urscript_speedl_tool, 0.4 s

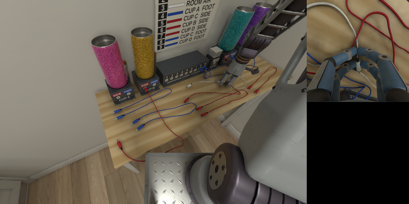R 413 480 472, -1 100 0, -56 0 -83, 0, tips 19 -8 145, 18 5 144, -18 12 146, -18 -11 146. Base. Head 0 55. Camera 493, 0 82 58, 100 0 0

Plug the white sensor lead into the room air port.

speedl(in_tool([0.000, 0.000, -0.038, 0.00, 0.00, 0.00]), a=5)
rq_move(255)
set_thumb([0.000, 0.022, -0.014])
set_index([0.000, -0.031, -0.019])
set_middle([0.000, -0.031, -0.021])
set_ring([0.000, 0.032, -0.021])
set_base([0.000, 0.000, 0.000])
set_head([0.00, 0.00])
